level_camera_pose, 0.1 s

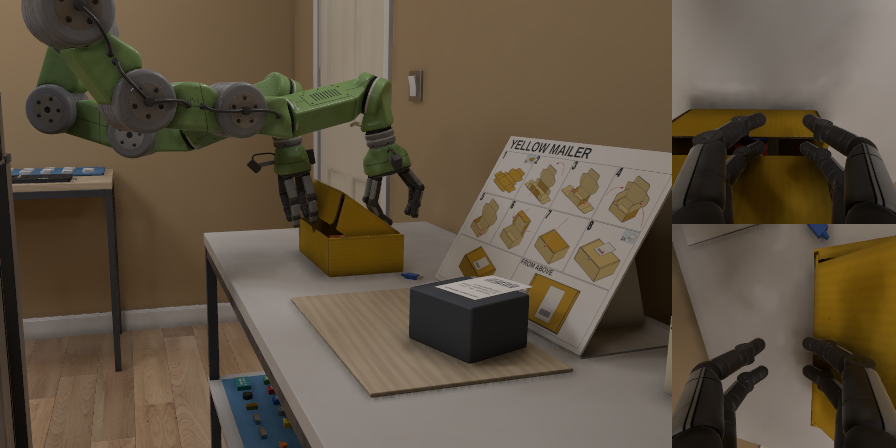R 130 247 1439, 25 97 7, -94 25 -24, 41, tips 18 -28 147, 18 29 147, -18 30 147, -18 -28 147. L -73 253 1447, 16 99 5, -27 0 96, 40, tips 18 28 146, 18 -28 147, -18 -30 147, -18 28 147. Base. Camera 1123, 0 18 98, 100 0 0
R533562610525597507406525476041t500500500i500500500m500500500r500500500 L482563612516599505473500596040t500500500i500500500m500500500r500500500 B500500500

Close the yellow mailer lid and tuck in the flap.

R532564609525597506407526476050i500510501m500505500 L482563611517598505472500596040m500498501
